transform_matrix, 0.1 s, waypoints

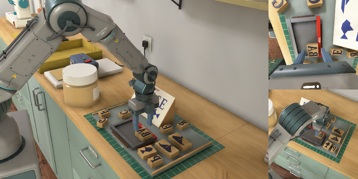R 564 -51 949, -1 1 -100, 98 18 0, 55. Base. Camera 167 -812 1561, 38 80 -47, 91 -42 2
matrix: -0.181 0.984 -0.006 0.564 0.984 0.181 0.007 -0.051 0.008 -0.004 -1.000 0.949; gripper: 0.055
base: 0.000 0.000 0.000

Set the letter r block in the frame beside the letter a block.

matrix: -0.175 0.985 -0.008 0.610 0.985 0.175 0.006 -0.065 0.007 -0.007 -1.000 0.965; gripper: 0.057
